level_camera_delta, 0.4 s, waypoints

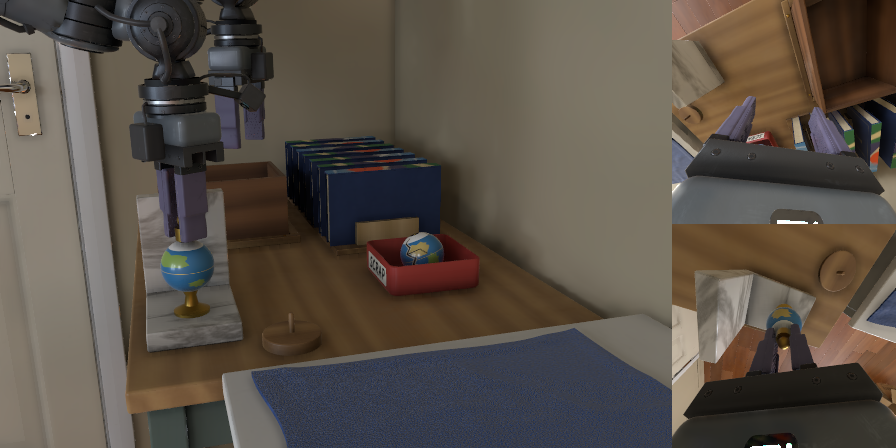R -167 192 702, 0 100 0, 70 0 -71, 21. L -136 131 962, 0 100 0, 28 0 96, 76. Base. Camera 312, -1 27 96, 100 2 0

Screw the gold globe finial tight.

R500500500500543500510 L500500499 B500500500
